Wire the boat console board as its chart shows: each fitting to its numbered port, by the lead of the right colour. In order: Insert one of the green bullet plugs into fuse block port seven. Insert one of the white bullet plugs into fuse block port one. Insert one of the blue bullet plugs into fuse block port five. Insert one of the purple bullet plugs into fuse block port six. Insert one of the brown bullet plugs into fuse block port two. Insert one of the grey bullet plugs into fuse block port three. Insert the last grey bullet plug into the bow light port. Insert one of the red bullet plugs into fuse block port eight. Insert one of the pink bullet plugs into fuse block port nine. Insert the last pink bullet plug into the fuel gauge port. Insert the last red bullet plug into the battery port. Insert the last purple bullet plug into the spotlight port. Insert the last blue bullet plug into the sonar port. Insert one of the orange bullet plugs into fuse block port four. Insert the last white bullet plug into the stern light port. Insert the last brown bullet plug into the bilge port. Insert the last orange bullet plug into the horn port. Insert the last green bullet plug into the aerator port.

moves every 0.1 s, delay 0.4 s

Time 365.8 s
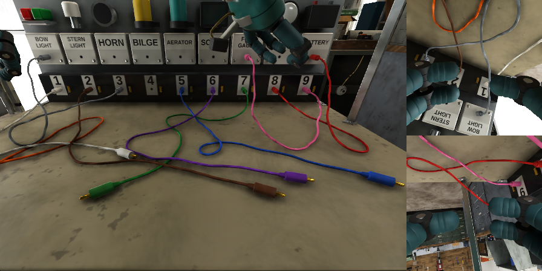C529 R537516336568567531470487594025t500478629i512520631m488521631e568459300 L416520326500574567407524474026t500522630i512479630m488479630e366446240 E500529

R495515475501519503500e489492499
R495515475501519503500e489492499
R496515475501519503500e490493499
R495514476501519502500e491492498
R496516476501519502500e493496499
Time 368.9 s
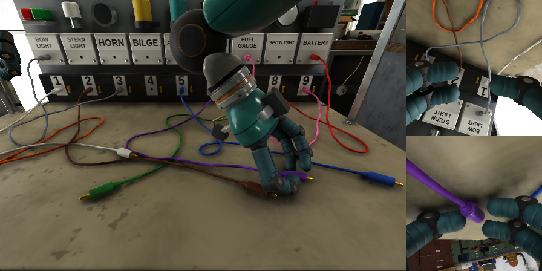C529 R536551301563574477550483585014t500485629i512519630m488514631e556463301 L416520326500574567407524474026t500522630i512479630m488479630e366446240 E500529

hold
Rm500494500
hold
Rt500503499i500499500m500498499
Rt500510495i500493497m500495497
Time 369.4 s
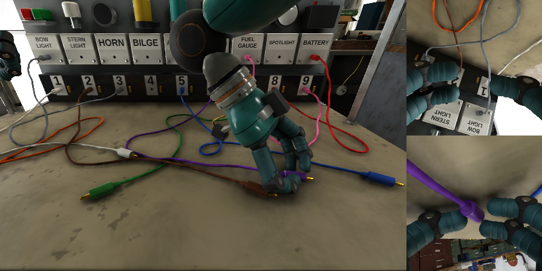C529 R535551301564574477550483585013t500485630i512519630m488511631e556463301 L416520326500574567407524474026t500522630i512479630m488479630e366446240 E500529

Rt500516490i500487494m500491494
Rt500516489i500485493m500489493
Rt500512493i500486495m500491495
Rt500512493
Ri500484494m500494498
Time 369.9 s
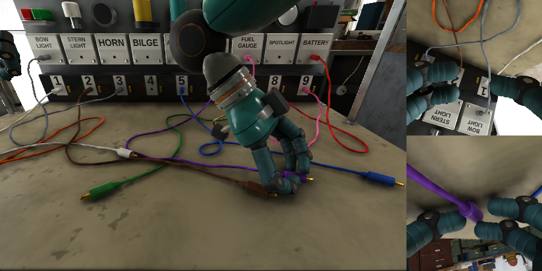C529 R535551301563574477550483585010t500486629i512519630m488507629e556463301 L416520326500574567407524474026t500522630i512479630m488479630e366446240 E500529

R500502500t500513492m500493497
Ri500483493m500493496
R500502500
Rt500514490i500482492m500493495
R500501500
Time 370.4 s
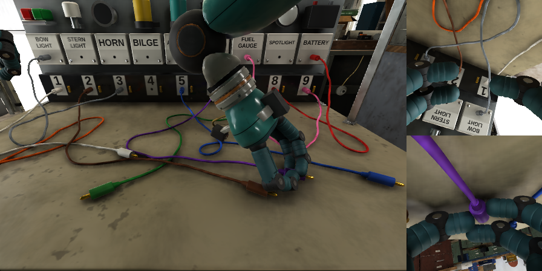C529 R535552301563574477550483585000t500492627i512517629m488500626e556463301 L416520326500574567407524474026t500522630i512479630m488479630e366446240 E500529

hold
R500499500
R501495500
R501487500t500513491i500481491m500493496
R500480500t500510494i500484493m500496498
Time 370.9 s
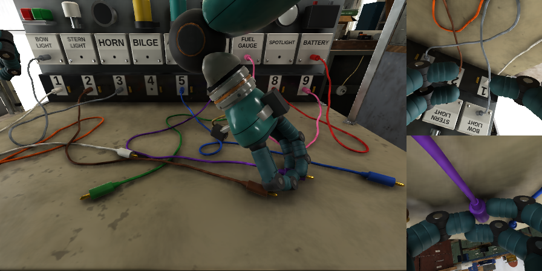C529 R535551300563574477550483585000t500492627i512517630m488498627e556463301 L416520326500574567407524474026t500522630i512479630m488479630e366446240 E500529

R499477499t500507496i500487494m500499499
R500477500t500506497i500489495m500500499e502482498
R500485500m500500499
R500494500t500507496i500489495m500498499
R500499500
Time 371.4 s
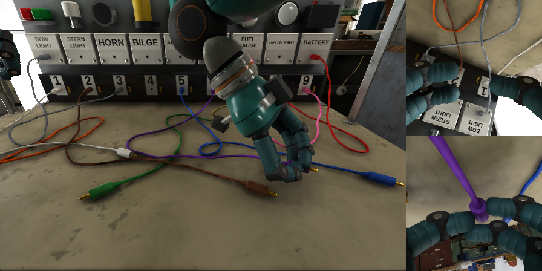C529 R535546300563574477550484585000t500492628i512517631m488498627e558460300 L416520326500574567407524474026t500522630i512479630m488479630e366446240 E500529

hold
R500499501
R502495508500498500500
R505489518500495500500
R506485523501489500500
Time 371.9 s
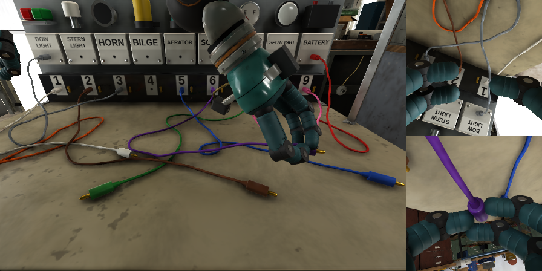C529 R535540300563574477550484585000t500491629i512516631m488499628e558455300 L416520326500574567407524474026t500522630i512479630m488479630e366446240 E500529

R506484523501484500500
R506485521501482500500
R506486520501482500500
R506487520501481500500
R506486520501481501500
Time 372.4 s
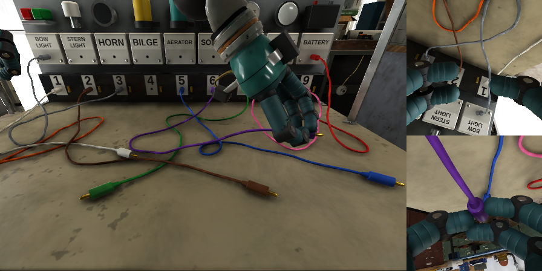C529 R537536307565574483543483589000t500491629i512516631m488499628e559452299 L416520326500574567407524474026t500522630i512479630m488479630e366446240 E500529

R507486520501482501500e510484495
R506486519501482501500e510483494
R506486519501481500500
R506486520501481500500
R507487520500482501500
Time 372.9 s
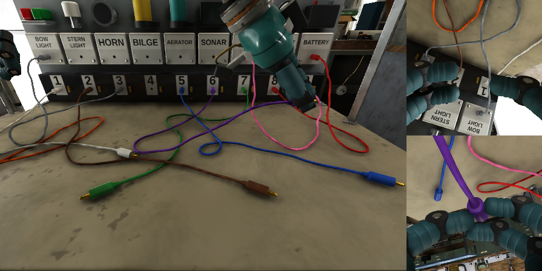C529 R540528319566575507510482598000t500491629i512516631m488499628e563445297 L416520326500574567407524474026t500522630i512479630m488479630e366446240 E500529

R507487520501482501500
R507487520501482501500
R507487521500482501500
R507488521500482501500
R507488521501482501500
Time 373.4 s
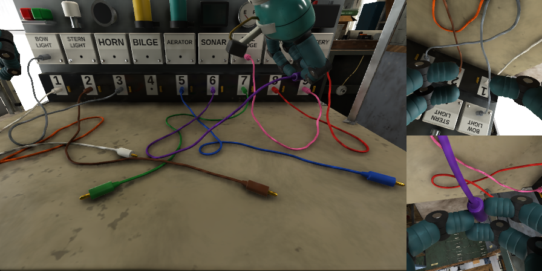C529 R543520330559576529477481595000t500491629i512516631m488499628e570437294 L416520326500574567407524474026t500522630i512479630m488479630e366446240 E500529

R508489522501481501500e523494489
R508489523500481501500e522493488
R508490523500482501500
R508492523500482501500
R508495523500482501500
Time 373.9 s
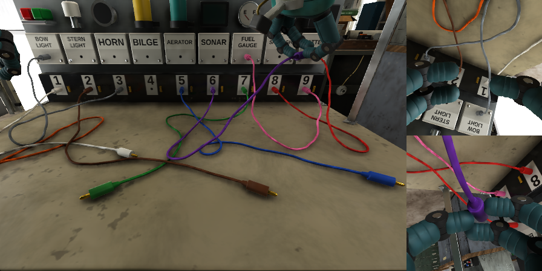C529 R546514341546577545449480584000t500491629i512516631m488499628e582434290 L416520326500574567407524474026t500522630i512479630m488479630e366446240 E500529

R508496524500482501500
R509500524500481501500
R509505524500481501500
R508511523500482501500
R506515522500482501500t500509494i500488495m500497498e507510500
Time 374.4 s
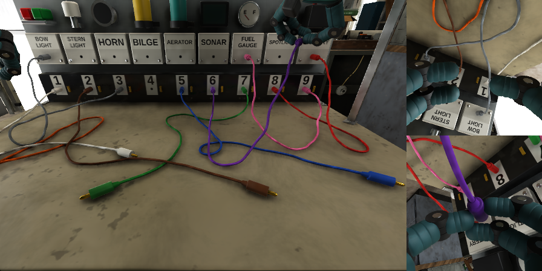C529 R550509354524577559422479559000t500491629i512516631m488499628e594433284 L416520326500574567407524474026t500522630i512479630m488479630e365446240 E500529

R504517527500485501500t500511492i500486494m500495497
R503516532500490500500t500513491i500485493m500494496
R501513530500495500500t500511492i500486493m500495497
R500508523t500513491i500485492m500494496
R500504512
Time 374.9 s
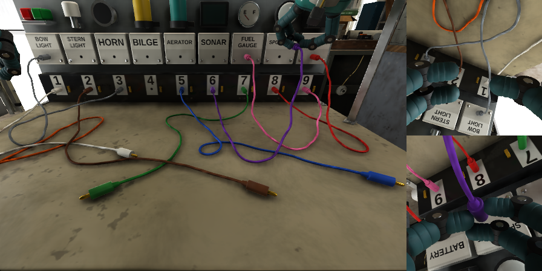C529 R554513367501578562407478530000t500491629i512516631m488499628e601438282 L416520326500574567407524474026t500522630i512479630m488479630e365446240 E500529

R500501504501500500500t500509494i500487494m500497498
Rt500507495i500489494m500499498
hold
hold
R500502501499498500500
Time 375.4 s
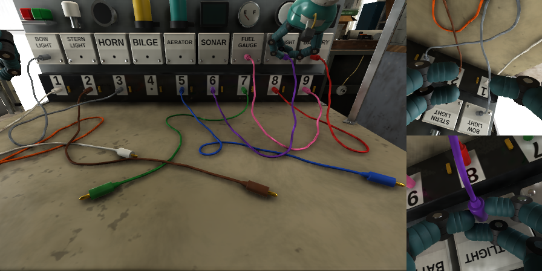C529 R555519380495578562405478521000t500492629i512516632m488498628e596445287 L416520326500574567407524474026t500522630i512479630m488479630e366446240 E500529

R501503502498496500500
R501503503
R500501503
R499500504
R500500505
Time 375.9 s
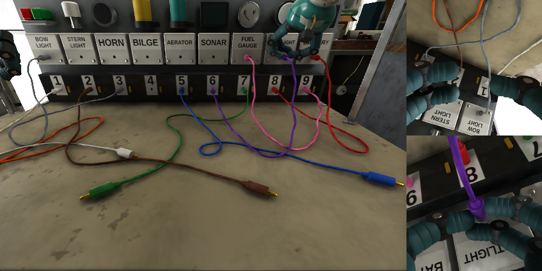C529 R554519381495578562405478520000t500491629i512516632m488499628e596445287 L416520326500574567407524474026t500522630i512479630m488479630e366446240 E500529

R500501505
R500500505
R500499504t500508495i500488494m500497498
R500499504t500510493i500487493m500496497
R500499504t500512492i500485492m500495496
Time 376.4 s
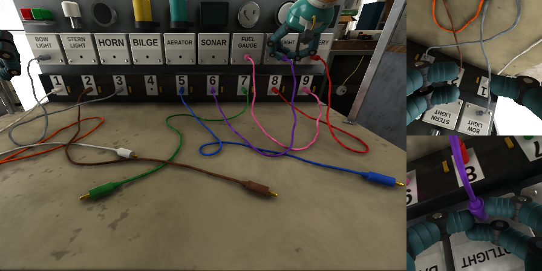C529 R555520383493579561404478518000t500491629i512516632m488499628e595446288 L416520326500574567407524474026t500522630i512479630m488479630e366446240 E500529

R500499504500500500500t500513490i500484491m500493495
Rt500515489i500483490m500492494
Rt500516487i500481489m500491493
Rt500516488
hold
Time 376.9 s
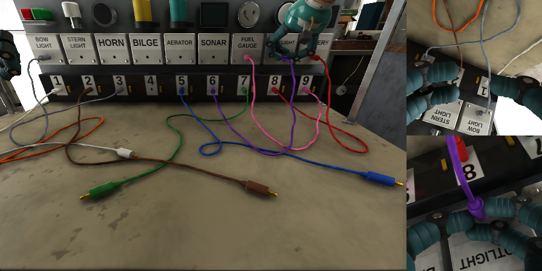C529 R554520384493579561404478518000t500491629i512516631m488499628e594447289 L416520326500574567407524474026t500522630i512479630m488479630e366446240 E500529

Rm500492494
R500499503
Rt500509494i500489495m500496497
Rt500501500i500499500m500501500
R501499502t500498500i500501500m500502500
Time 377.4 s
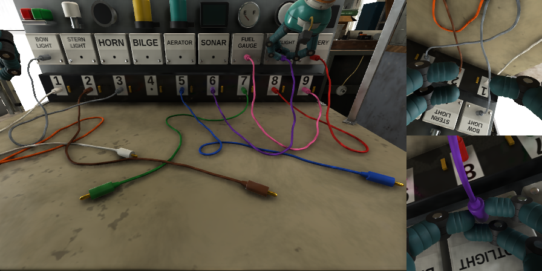C529 R554520384493579560404478518000t500492629i512516631m488498628e594447289 L416520326500574567407524474026t500522630i512479630m488479630e366446240 E500529

R501499501t500497500i500503500m500503500
R500500498502503502500t500496500i500505500m500504500
R499502495506508505500t500495500i500506500m500510501e502493497
R499502493508511507500t500496500i500502499m500513501e505495496
R498502492508511507500t500497500i500498499m500511502
R498503492509512507500t500506500i500494499m500497502
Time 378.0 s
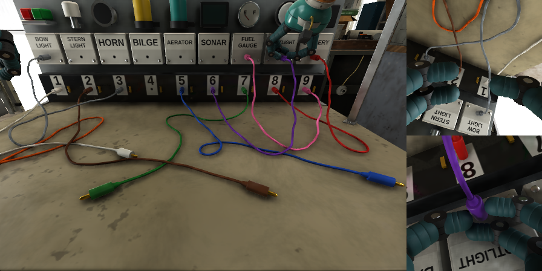C529 R555520385493579561404478518002t500489629i512517631m488500628e594447289 L416520326500574567407524474026t500522630i512479630m488479630e366446240 E500529

R498502492509512508500i500495500m500497502
R499502494507509507500i500495500
Rt500504500i500495500m500496500
Rt500503500i500495500
R500501501500501500500t500498500i500495500
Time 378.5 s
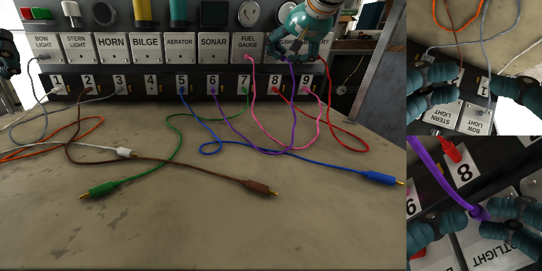C529 R554521381498568573413462532009t500488629i512518630m488510630e598447287 L416520326500574567407524474026t500522630i512479630m488479630e365446240 E500529

R499500502i500495500
R499500504500500500500i500495500
R500499506i500495500
R501499508t500504498i500499499m500498499
R501499510t500512493i500495497m500494496
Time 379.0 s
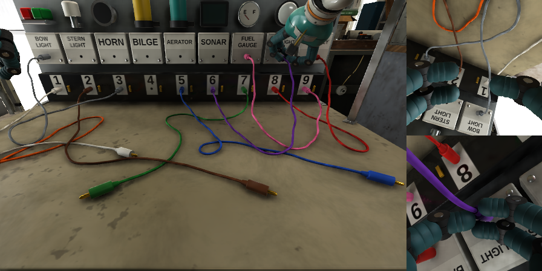C529 R554521380499564576417457536000t500492629i512511631m488504631e600450287 L416520326500574567407524474026t500522630i512479630m488479630e365446240 E500529

R502499512t500519487i500492495m500490494
R502499512t500520486i500489495m500489493
R501498511i500489495
Rm500492495
hold
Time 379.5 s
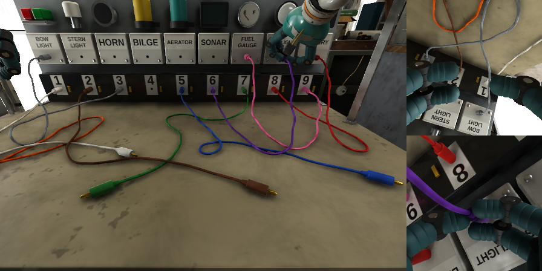C529 R553521382499565576417457536000t500488630i512507628m488500628e599450288 L416520326500574567407524474026t500522630i512479630m488479630e365447240 E500529

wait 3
Le498504499
hold
Le498506499
hold
Le498507499
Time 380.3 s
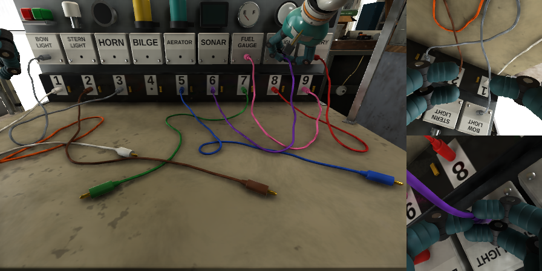C529 R554521383499565576417457536000t500491629i512506627m488498627e598450289 L416520326500574567407524474026t500522630i512479630m488479630e365446240 E500529

hold
Le498505498
hold
Le498508499
hold
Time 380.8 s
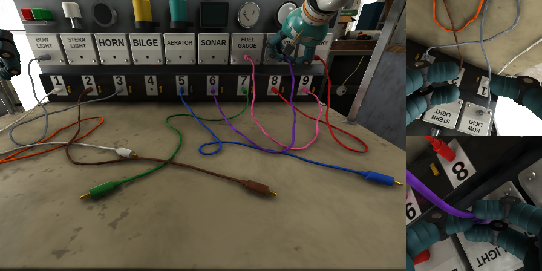C529 R554521383499565576417457536000t500491629i512506627m488498627e598450288 L416520326500574567407524474026t500522630i512479630m488479630e364450240 E500529

Le499508500
hold
Le498508498
hold
Le497511497
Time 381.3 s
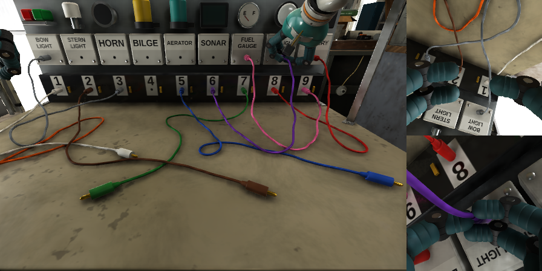C529 R554521383499565576417457536000t500491629i512506627m488498627e598450288 L416520326500574567407524474026t500522630i512479630m488479630e364453239 E500529

Le497511497
Le497514498
Le498515499
Le498518498
L501503501e496522497
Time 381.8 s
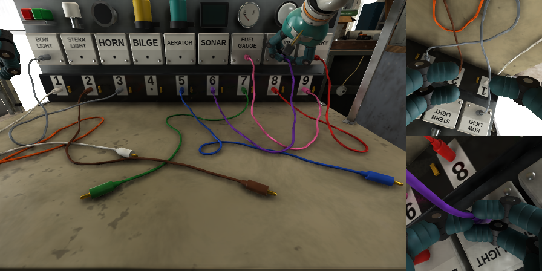C529 R554521383499565576417457536000t500491629i512506627m488498627e598450289 L416520326500574567406524474026t500522630i512479630m488479630e363456238 E500529

Le497526497
Le498531497
Le500536498
Le502541498
Le505543499
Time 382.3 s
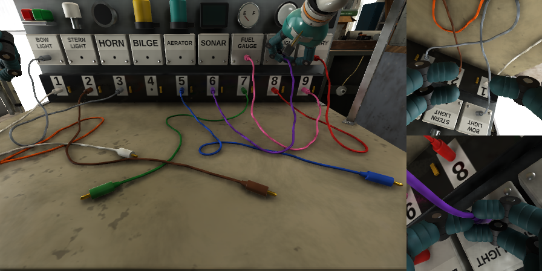C529 R554521383499565576417457536000t500491629i512506627m488498627e598450289 L416520326500574567406524474026t500522630i512479630m488479630e361466237 E500529

Le508544500
Le511545501
Le513542502
Le510527502
hold
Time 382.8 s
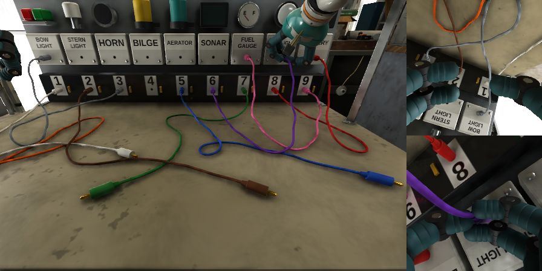C529 R554521383499565576417457536000t500491629i512506627m488498627e598450288 L416520326500574567406524474026t500522630i512479630m488479630e362485236 E500529

hold
hold
Rm500492495 L502501501
Rt500514490i500492497m500495496 L510502499500501500500
Rt500503497i500501501m500507501 L520503498499502500500
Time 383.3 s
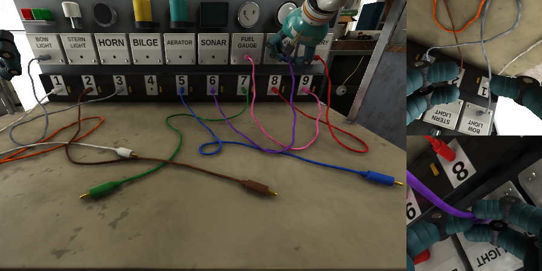C529 R554521383499565576417457536000t500491629i512506627m488498627e598450288 L416520326500574567407524474026t500522630i512479630m488479630e367502236 E500529

Rt500492500i500511503m500519503 L531504496500506500500
R500496507t500487502i500514504 L539505495500510500500
R500489500t500486503i500517505m500520505 L541505494500514500500
R502481492t500492501i500517506m500522505 L540505494500518500500
R506478477499499499500t500498500i500507502m500509502 L539504493500519500500
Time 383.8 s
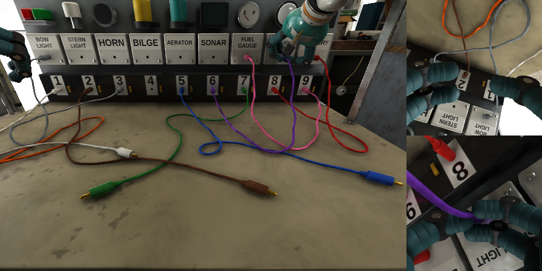C529 R554521383499565576417457536000t500490628i512506626m488499626e598450289 L422520325501574567406524476026t500522630i512479630m488479630e368503239 E500529

R512473467498498498500i500501500m500503500e522476476 L540503493500519500500e504502508
R520480459497497497500i500497500m500498500e528478470 L539504494500519501500e511508515
R526490456497496496500 L538504494500519501500
R530504453495496495500i500498500m500498500 L539506494500519500500
R530505454496496495500 L539501495501518500500
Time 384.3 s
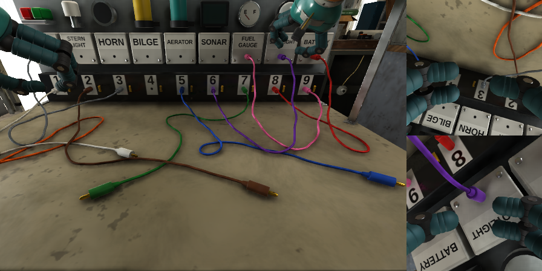C529 R555513377499565576416458535029t500478630i512524631m488523631e602446284 L444523321520574564403523504026t500522630i512479630m488479630e372506246 E500529

R530515454496496495500 L538504494500518500500
R530517455496495495500 L539504494500519500500
R529517456496495495500 L538504495500519500500
R528517457496496495500 L539504494501519500500
R524514464497498496500 L539504494501518500500
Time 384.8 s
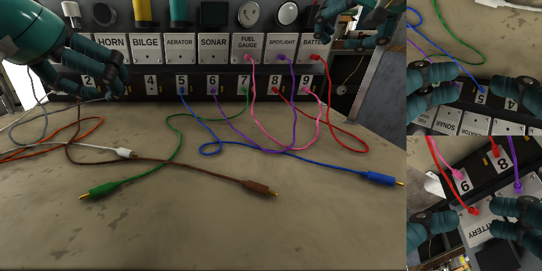C529 R570511352499569572411467531025t500478630i512521631m488521631e619440266 L465525318540574554410522538026t500522630i512479630m488479630e379509255 E500529

R518511472498499498500 L538503494500518500500
R510507484499499499500 L538504495500519501500e525505520
L539504495501519500500
L539504495501518500500
L538504495501518500500
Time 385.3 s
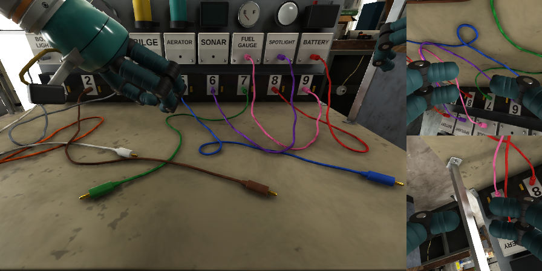C529 R584519330500574568407475527025t500478630i512521631m488520631e632445245 L487527314556574537428521567026t500522630i512479630m488479630e388512265 E500529

L539504494501519500500
L539504494500519500500
L539504495500518500500
L539504495501518500500
L539504495501518500500
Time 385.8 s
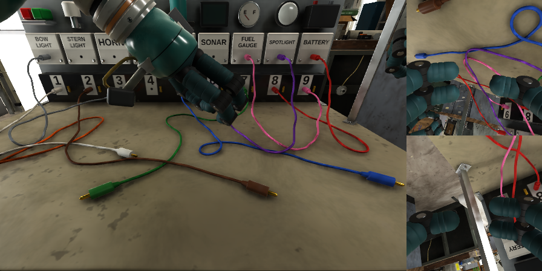C529 R585520328500574567406476526025t500478630i512521631m488520631e633446241 L508530311565574517456519588026t500522630i512479630m488479630e403513276 E500529

L540503495501518500500
L540503494501518499500
L540504494501518499500
L541505495501518500500
L543506494501517500500
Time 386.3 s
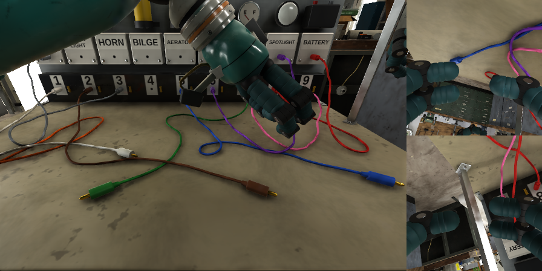C529 R585520328500574567406476526025t500478630i512521631m488520631e633446241 L530532307567574494488518598026t500522630i512479630m488479630e421511286 E500529

L542510493501514500500
L538514494501509500500
L526518496501504500500
L512520499
L503513500
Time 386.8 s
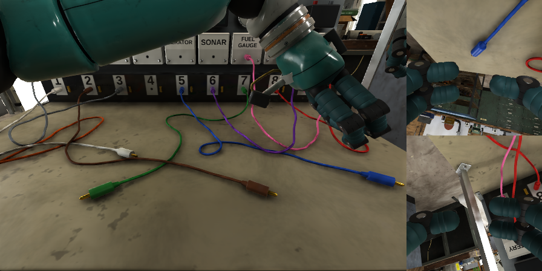C529 R585520328500574567406476526025t500478630i512521631m488520631e633446241 L552535303562574473522517596026t500522630i512479630m488479630e446507290 E500529

hold
hold
hold
hold
hold
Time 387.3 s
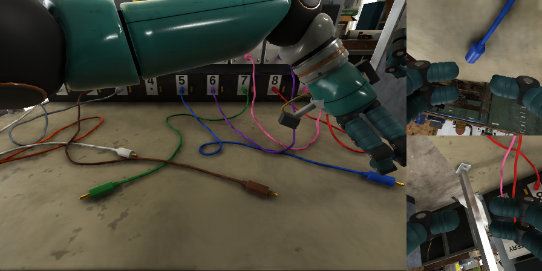C529 R585520328500574567406476526025t500478630i512521631m488520631e633446241 L562543302560574470528517595026t500522630i512479630m488479630e460507288 E500529

L499500501
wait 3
L505509496500502500500
L510518493500503500500
R501500500 L509521494
L505517497
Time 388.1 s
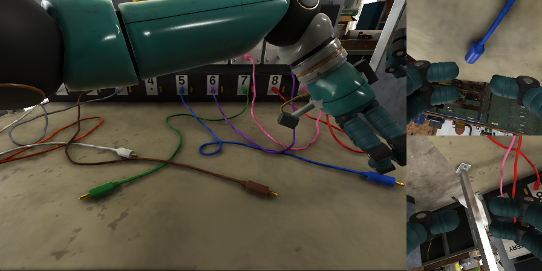C529 R585520328500574567406476526025t500478630i512521631m488520631e633446241 L562543302560574470527517595026t500522630i512479630m488479630e459507288 E500529

L502510499
hold
L500503501500500500500
Lt500495500i500503501m500504500
Li500504501m500505500
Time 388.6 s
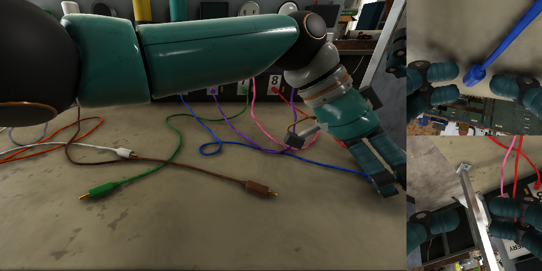C529 R585520328500574567406476526025t500478630i512521631m488520631e633446241 L565550300559574468530517594026t500522630i512479630m488479630e463510285 E500529

Lt500495500m500505500
R500500500 Lt500497500i500504501m500505500
Lt500497500i500504501m500505500
Li500504501m500505500
Lt500497500i500504501m500505500
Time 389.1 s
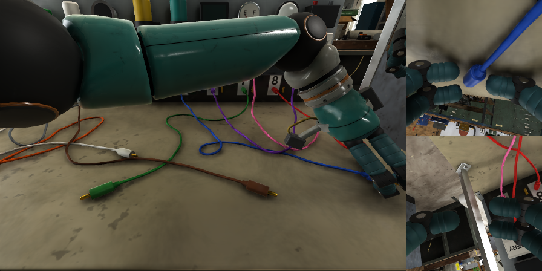C529 R585520328500574567406476526025t500478630i512521631m488520631e633446241 L565551300559574468530517594020t500518629i512480630m488483631e464510285 E500529

Lt500497500i500504501m500505500
Lt500497500i500505501m500499500
Lt500502500
L499504501i500505501
Li500505500
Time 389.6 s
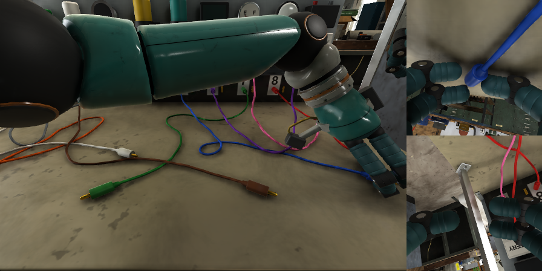C529 R585520328500574567406476526025t500478630i512521631m488520631e633446241 L565550300559574468530517594012t500514630i512482630m488489631e464510285 E500529

Li500505500
Li500505500
hold
hold
Li500505501
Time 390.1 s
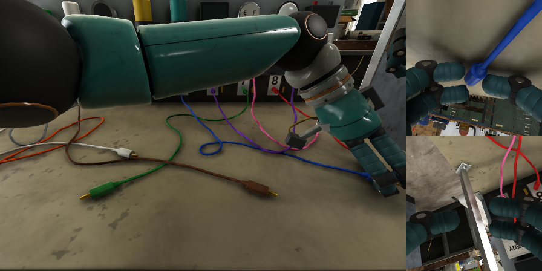C529 R585520328500574567406476526025t500478630i512521631m488520631e633446241 L565550299559574468530517594013t500516630i512484630m488488631e464510285 E500529

hold
Lt500499500i500500501
Lt500493496i500505498m500506497
Lt500486492i500510495m500511494
Lt500483488i500515492m500514492
Lt500486491
Lt500486490i500517492m500506497
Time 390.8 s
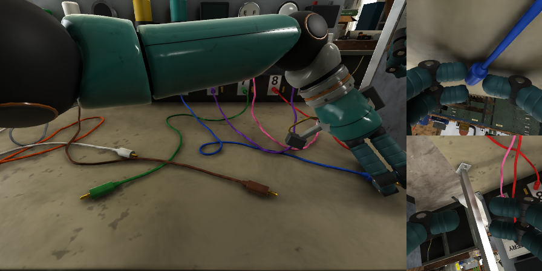C529 R585520328500574567406476526025t500478630i512521631m488520631e633446241 L565550299559574468530517594012t500515630i512486630m488488631e464510285 E500529

Lt500486491m500504499
Li500518491
Lt500485491i500519491m500504499
L499503501
hold
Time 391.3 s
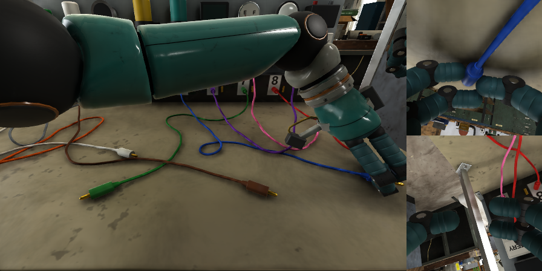C529 R585520328500574567406476526025t500478630i512521631m488520631e633446241 L565550300560574468530517594000t500510628i512485630m488500624e464510285 E500529

L499503500t500484489i500521490m500505497
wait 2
L499502500
L500499500
L500495500
L500487500t500484488i500522487m500506496
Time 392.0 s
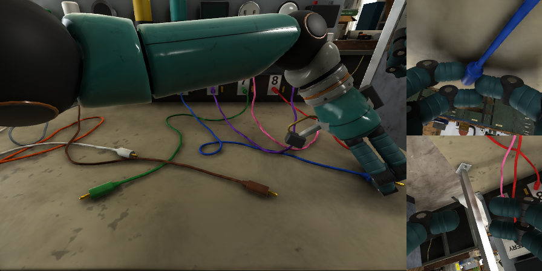C529 R585520328500574567406476526025t500478630i512521631m488520631e633446241 L565550300559574468530517594000t500509629i512485631m488501626e464509285 E500529

L499479500t500487491i500520489m500504498
L500476500t500490494i500517491m500501500
L500478500t500493496i500515493m500499501
L500486500
hold
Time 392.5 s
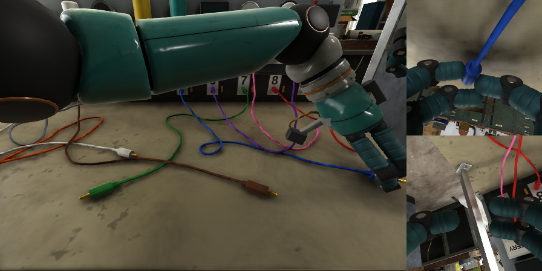C529 R585520328500574567406476526025t500478630i512521631m488520631e633446240 L565548300559574468530517594000t500509629i512485632m488501626e463509286 E500529

hold
hold
hold
hold
hold
